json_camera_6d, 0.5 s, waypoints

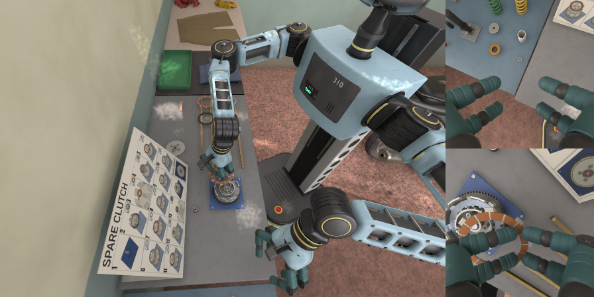R -27 79 762, -16 61 78, -70 -62 35, 4, tips 19 -10 109, 19 10 109, -19 10 109, -19 -10 109. L 108 278 489, -39 75 54, -43 -67 61, 41, tips 19 28 113, 19 -28 113, -19 -28 113, -19 28 113. Base. Camera 1450, 4 -58 -81
{"right": {"position": [-0.027, 0.079, 0.762], "rotation": [-0.698, 0.486, -0.525, -0.698, -0.624, 0.351], "gripper": 0.004, "thumb": [0.019, -0.010, 0.109], "index": [0.019, 0.010, 0.109], "middle": [-0.019, 0.010, 0.109], "ring": [-0.019, -0.010, 0.109]}, "left": {"position": [0.108, 0.278, 0.489], "rotation": [-0.813, -0.004, -0.582, -0.433, -0.666, 0.608], "gripper": 0.041, "thumb": [0.019, 0.028, 0.113], "index": [0.019, -0.028, 0.113], "middle": [-0.019, -0.028, 0.113], "ring": [-0.019, 0.028, 0.113]}, "base": [0.000, 0.000, 0.000]}

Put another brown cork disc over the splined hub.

{"right": {"position": [-0.008, 0.117, 0.754], "rotation": [-0.668, 0.592, -0.451, -0.735, -0.618, 0.277], "gripper": 0.000, "thumb": [0.019, -0.007, 0.107], "index": [0.019, 0.007, 0.107], "middle": [-0.019, 0.007, 0.107], "ring": [-0.019, -0.006, 0.106]}, "left": {"position": [0.108, 0.277, 0.490], "rotation": [-0.813, -0.004, -0.582, -0.432, -0.666, 0.608], "gripper": 0.041, "thumb": [0.019, 0.029, 0.113], "index": [0.019, -0.029, 0.113], "middle": [-0.019, -0.029, 0.113], "ring": [-0.019, 0.028, 0.113]}, "base": [0.000, 0.000, 0.000]}
